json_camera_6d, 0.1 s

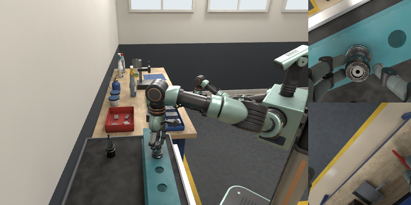R 375 25 1646, 0 90 44, -64 34 -69, 126, tips 0 -75 146, 12 74 147, -12 74 147. L 12 169 755, 0 90 44, -38 41 -83, 36, tips 0 28 146, 12 -26 146, -12 -26 146. Camera 1594, 0 -90 -44
{"right": {"position": [0.375, 0.025, 1.646], "rotation": [0.771, 0.280, -0.571, -0.636, 0.343, -0.691], "gripper": 0.126, "thumb": [0.000, -0.075, 0.146], "index": [0.012, 0.074, 0.147], "middle": [-0.012, 0.074, 0.147]}, "left": {"position": [0.012, 0.169, 0.755], "rotation": [0.927, 0.164, -0.338, -0.376, 0.411, -0.830], "gripper": 0.036, "thumb": [0.000, 0.028, 0.146], "index": [0.012, -0.026, 0.146], "middle": [-0.012, -0.026, 0.146]}}

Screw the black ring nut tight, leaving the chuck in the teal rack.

{"right": {"position": [0.375, 0.025, 1.646], "rotation": [0.771, 0.281, -0.571, -0.636, 0.342, -0.691], "gripper": 0.126, "thumb": [0.000, -0.075, 0.146], "index": [0.012, 0.074, 0.147], "middle": [-0.012, 0.074, 0.147]}, "left": {"position": [0.012, 0.169, 0.755], "rotation": [0.925, 0.166, -0.341, -0.379, 0.411, -0.829], "gripper": 0.027, "thumb": [0.000, 0.022, 0.146], "index": [0.012, -0.022, 0.147], "middle": [-0.012, -0.022, 0.147]}}
